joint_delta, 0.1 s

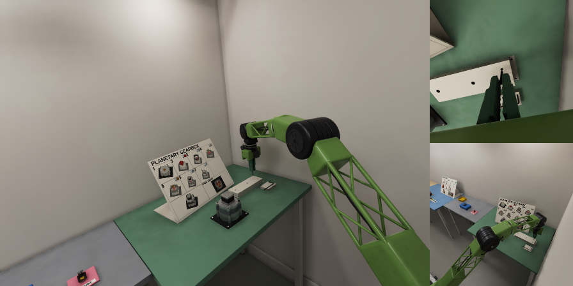R joints 8 45 57 0 78 -25, 1028 -141 64, 0 0 -100, 29 -96 0, 7. Torso joints 268. Camera 112 462 548, 89 -38 -26, -42 -90 -11

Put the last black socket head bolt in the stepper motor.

R496479499500522479494
